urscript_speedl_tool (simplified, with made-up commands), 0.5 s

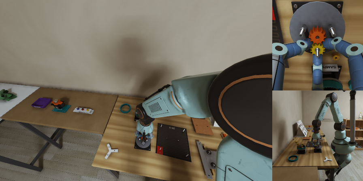R 47 601 260, 0 100 0, -78 0 62, 20, tips 0 -18 146, 15 9 146, -16 9 146. Base. Camera 669, 0 68 74, 100 0 0

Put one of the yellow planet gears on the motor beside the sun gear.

speedl(in_tool([0.000, 0.000, 0.000, 0.00, 0.00, 0.00]), a=5)
rq_move(201)
set_thumb([0.000, -0.033, 0.011])
set_index([0.039, 0.020, 0.016])
set_middle([-0.042, 0.023, 0.017])
set_base([0.000, 0.000, 0.000])
